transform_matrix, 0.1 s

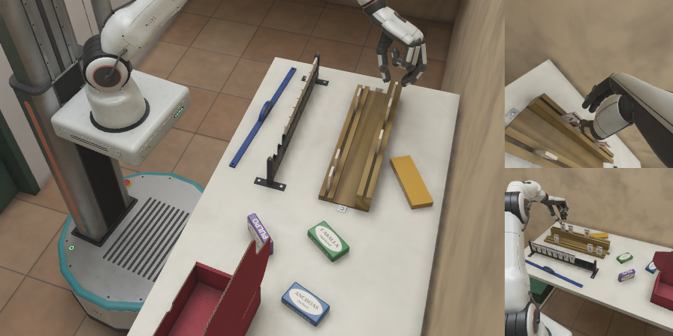R 746 373 154, 12 -34 -93, 99 13 8, 28, tips 21 42 177, 34 91 178, 9 91 178, -14 57 94, -30 55 84. Base. Camera 934 -836 1118, -31 58 -75, 89 45 -2
matrix: -0.095 0.989 0.116 0.746 0.931 0.130 -0.340 0.373 -0.352 0.076 -0.933 0.154; gripper: 0.028; thumb: 0.021 0.042 0.177; index: 0.034 0.091 0.178; middle: 0.009 0.091 0.178; ring: -0.014 0.057 0.094; little: -0.030 0.055 0.084
base: 0.000 0.000 0.000

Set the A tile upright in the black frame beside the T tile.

matrix: -0.093 0.987 0.133 0.749 0.934 0.133 -0.332 0.372 -0.345 0.093 -0.934 0.147; ring: -0.014 0.058 0.094
